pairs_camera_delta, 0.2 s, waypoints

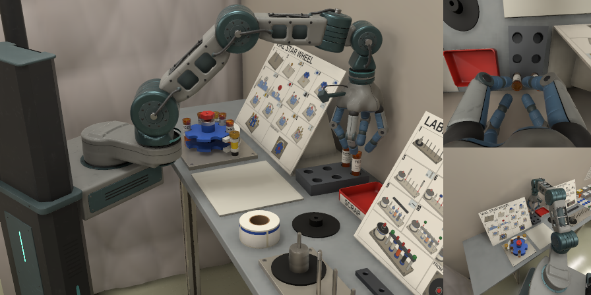R 332 -10 1434, 4 92 40, 48 -37 80, 35, tips 0 -27 158, 27 0 158, 0 27 158, -27 0 158. Base. Camera 687, -4 -92 -40

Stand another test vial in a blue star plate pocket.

position x=+0 y=+6 z=+2 grip=-1 thumb thumb_x=+0 thumb_y=+0 thumb_z=+0 index index_x=+0 index_y=+0 index_z=+0 middle middle_x=+0 middle_y=+0 middle_z=+0 ring ring_x=+0 ring_y=+0 ring_z=+0 | base forward=+0 left=+0 turn_left=+0.0
